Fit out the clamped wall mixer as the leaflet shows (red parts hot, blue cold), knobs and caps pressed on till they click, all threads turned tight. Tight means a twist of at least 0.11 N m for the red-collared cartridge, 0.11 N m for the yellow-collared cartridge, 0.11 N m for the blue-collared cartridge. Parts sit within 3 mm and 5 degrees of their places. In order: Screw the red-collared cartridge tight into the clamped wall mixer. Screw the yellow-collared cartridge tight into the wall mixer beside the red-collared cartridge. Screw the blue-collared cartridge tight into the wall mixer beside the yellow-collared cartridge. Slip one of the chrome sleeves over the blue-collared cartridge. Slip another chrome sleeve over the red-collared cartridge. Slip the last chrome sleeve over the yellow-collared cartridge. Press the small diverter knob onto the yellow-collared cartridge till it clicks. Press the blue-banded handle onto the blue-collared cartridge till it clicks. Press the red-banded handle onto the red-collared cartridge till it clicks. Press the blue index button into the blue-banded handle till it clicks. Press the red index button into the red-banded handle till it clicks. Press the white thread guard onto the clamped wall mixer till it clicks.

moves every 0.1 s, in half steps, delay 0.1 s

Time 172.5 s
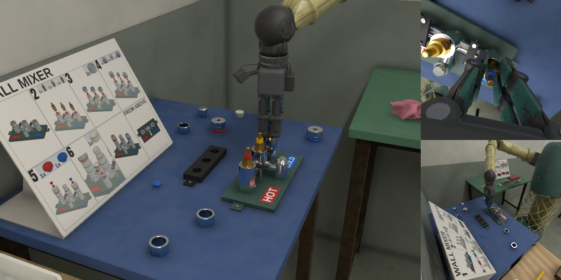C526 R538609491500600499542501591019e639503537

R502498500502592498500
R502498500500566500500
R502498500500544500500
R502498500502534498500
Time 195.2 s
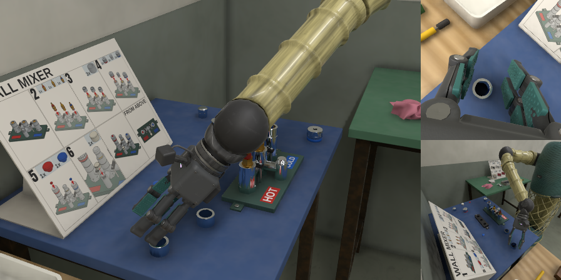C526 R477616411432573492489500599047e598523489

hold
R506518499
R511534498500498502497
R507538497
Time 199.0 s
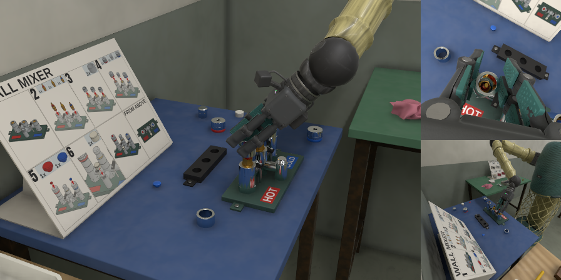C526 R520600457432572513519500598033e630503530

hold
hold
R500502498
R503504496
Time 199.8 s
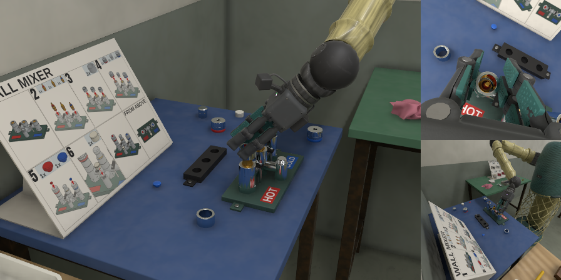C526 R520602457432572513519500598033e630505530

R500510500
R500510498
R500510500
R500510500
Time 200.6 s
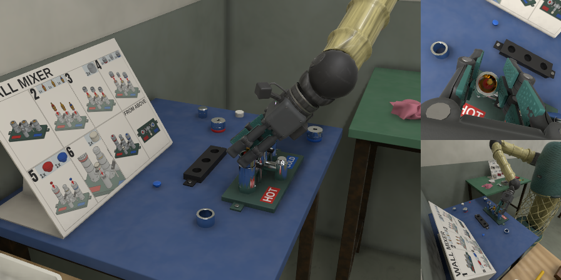C526 R520605457432572513519500598033e629507530

hold
hold
hold
hold
R500468498
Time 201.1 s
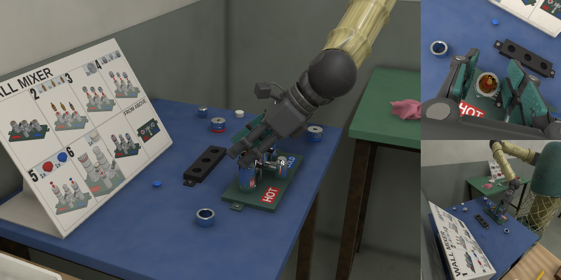C526 R520605457433573513519500598044e629507530

R499436496500496500503
R491428486500494500500
R477446471500492498504
R462486456500490498500
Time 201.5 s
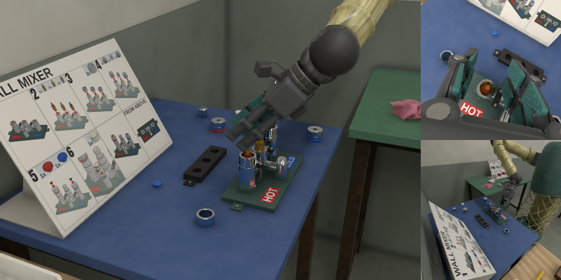C526 R518592453432573511515500599049e630498527

R452526446498488498500
R450550443498486498500
R454562444500486500500
R458568447500488500500
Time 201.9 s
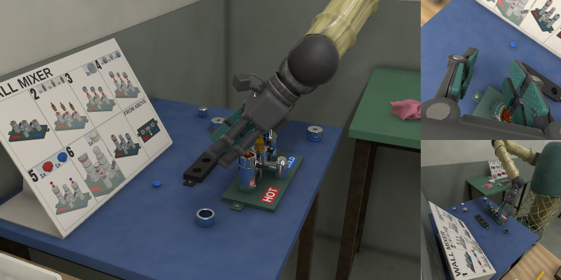C526 R507601441433574504505500600049e620505518

R459570449500488500500
R465562458500488500500
R474550468500490500500
R487526483
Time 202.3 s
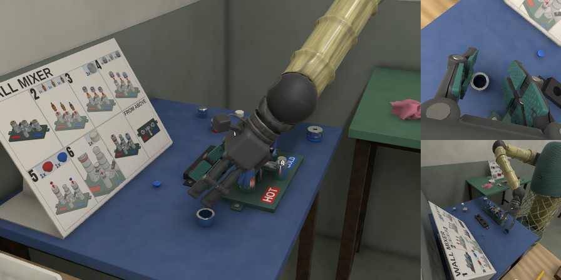C526 R499614432434575498497500600049e611515511

R497508493
hold
R502500500
hold
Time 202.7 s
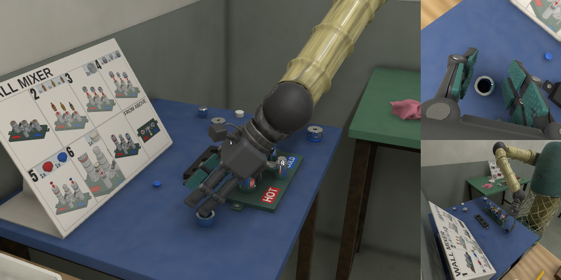C526 R499616431433575498497500600049e610516510

hold
R500520500
R500538500500500500495
R500540500
R500532498
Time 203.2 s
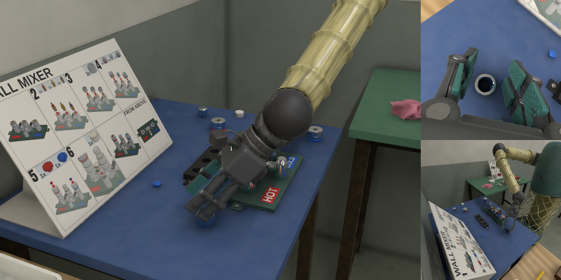C526 R499621432433575498497500600044e609521510

R502516498
hold
hold
R500500500
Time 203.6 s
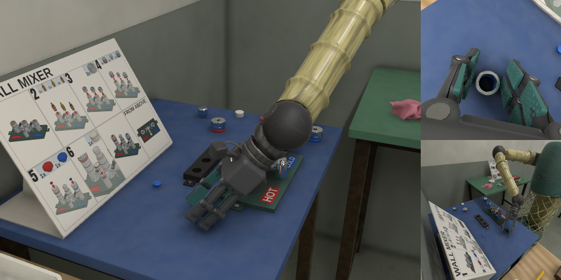C526 R499624431433575498497500600044e609522510

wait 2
R500500500500500500460
R500500500500500500460
R500500500500500500460
R500500500500500500490
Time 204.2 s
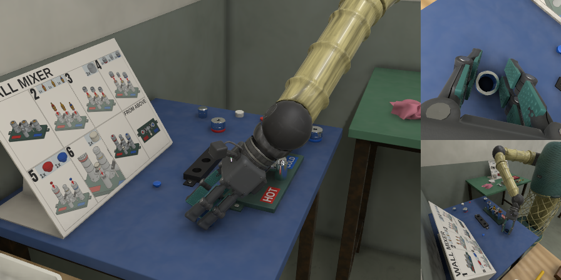C526 R499624432433575498497500600033e609523510

R500500498500500500490
R500500498500500500490
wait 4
R505466507500502500500
R509432516500504500500
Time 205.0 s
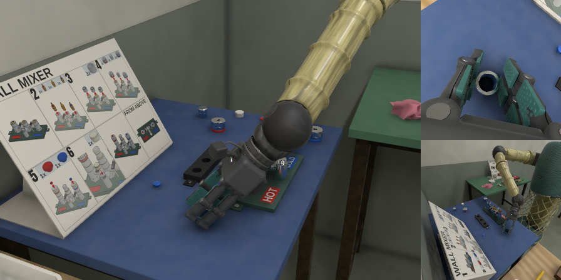C526 R499622432433574498497500600033e610521511

R521416529500506498500
R529418540500510498500
R533422549498510500500
R538428556498510500500
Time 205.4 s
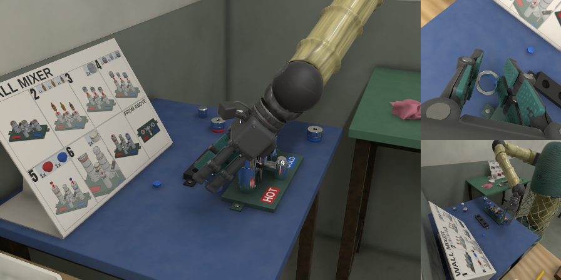C526 R505604440433575502504500600033e618507518

R542432563500510500500
R546440568500510498500
R549450571500508498500
R550462575500510498500
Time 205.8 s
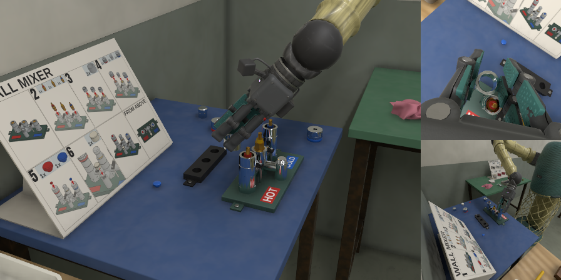C526 R515590455434575506510500599033e631497528

R553476580500510500500
R554496578500510500500
R542526563500508500500
R528552542500508498500
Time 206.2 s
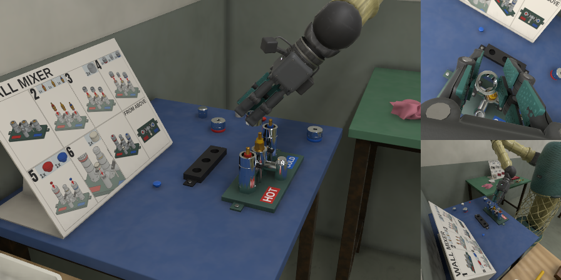C526 R526590471434575511517501599033e645495538

R512558521
R503550505
R500528498
hold
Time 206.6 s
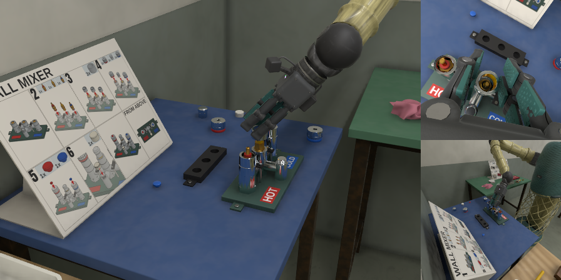C526 R528600474435575512519500598033e643501540

hold
R502500500
R502502500
R500504500
R500508500
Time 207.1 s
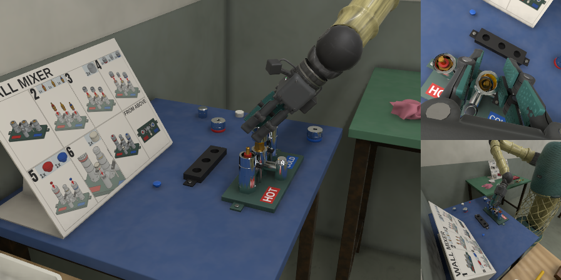C526 R528600474435575512519500598033e644502540

R500510500
R500510500
R500510498
R500510498
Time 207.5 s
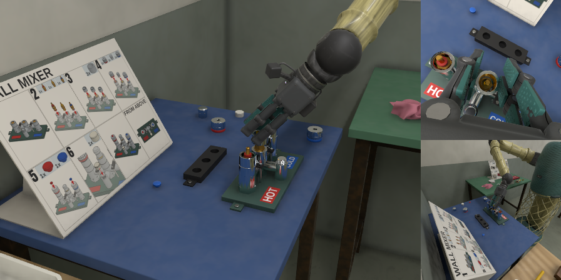C526 R528602474435575512519500598033e643503540

R500510500
R500510500
R500510500
hold
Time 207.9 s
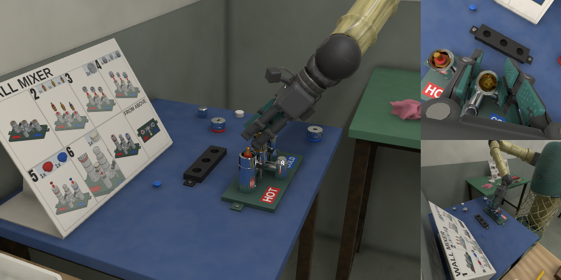C526 R528605474435575512519500598033e642505541

hold
hold
R500500498
R500504498
hold
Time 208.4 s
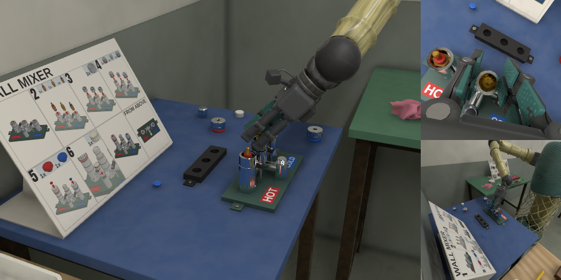C526 R528605474435575512519500598033e642506541

R500502500
hold
hold
R500502500500500500511
hold
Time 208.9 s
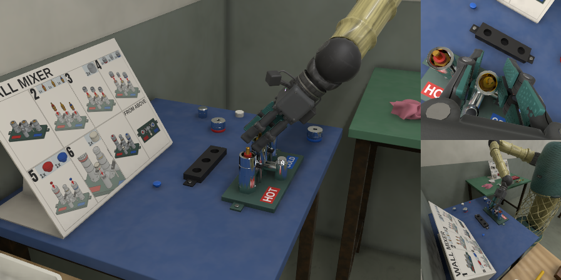C526 R528606474435575512519500598033e642506541

hold
hold
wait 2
R500462502502502500500
R497426505502504500500
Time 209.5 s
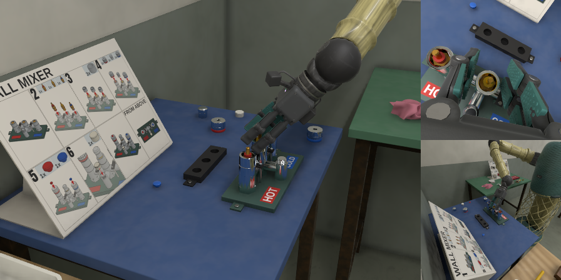C526 R528605474435575513519500598044e643504540

R492410521500506502500
R486416542500508502500
R474440570500508500500
R466470589500508500500
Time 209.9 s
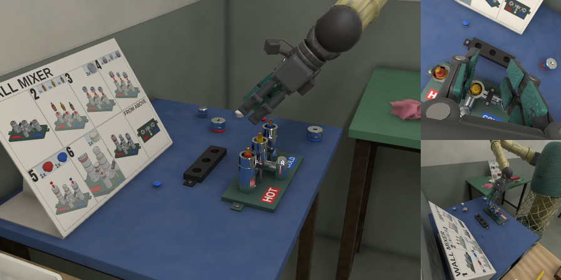C526 R526587481435574516524500597044e649493541

R464496597500508500500
R466512597502508502500
R466522597502510502500
R465530595502510502500
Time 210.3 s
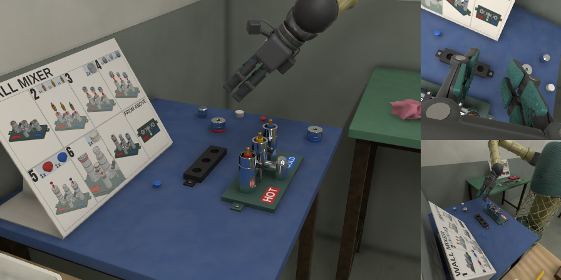C526 R518587502436574520530500595044e652497544

R465536593502508502500
R467538593502508502500
R468540591502510502500
R468542589502510502500
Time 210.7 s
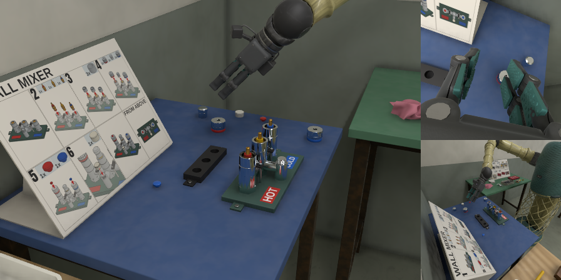C526 R510594524436573525537500593044e650504546

R468546588500508502500
R468548589502508502500
R468548589502508502500
R469548584502508502500
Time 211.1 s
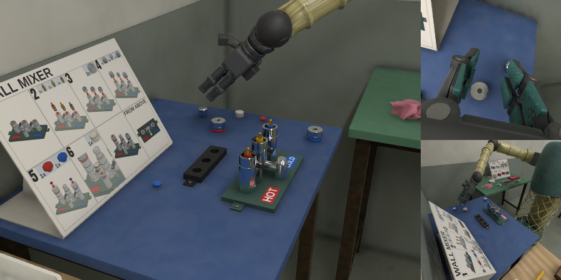C526 R503605544438572529543500590044e647514546

R473542574502508502500
R478536559502508500500
R489520533
R496506507
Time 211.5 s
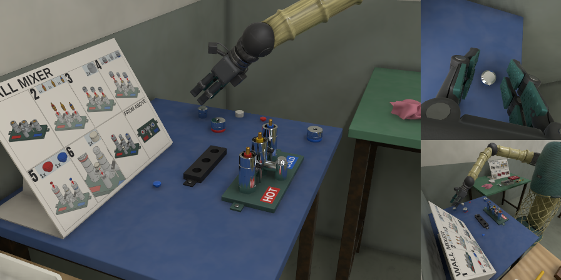C526 R498614559439572533548500588044e642521545

hold
hold
hold
hold
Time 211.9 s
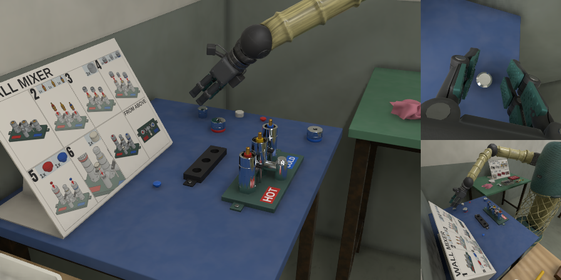C526 R498614559439572534548500588044e642521545

R491520502500500502500
R483540505500500502494
R487548504
R494540501
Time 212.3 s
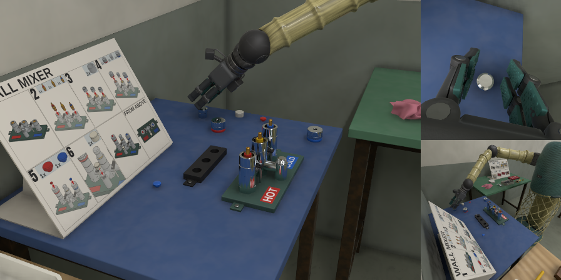C526 R496620560439572533548500588039e639526543

R500522500
R502504498
hold
hold
